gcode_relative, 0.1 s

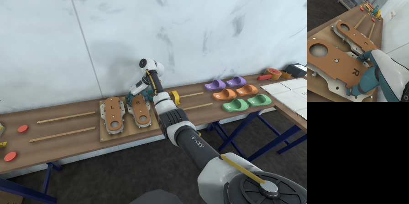R 613 -253 42, -2 0 -100, 21 98 0, 88, tips 15 -3 125, 24 98 126, 7 100 126, -10 43 56, -22 42 51. Base. Head -30 40. Camera 113 -46 583, 60 -38 -71, -49 -87 5

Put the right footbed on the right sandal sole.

G91 G1 X0.0 Y0.0 Z0.0 A0.0 B0.0 C0.0 S73.3
M100 (thumb) -0.9 -7.2 -0.8
M100 (index) 0.3 3.5 0.0
M100 (middle) 0.0 3.5 0.2
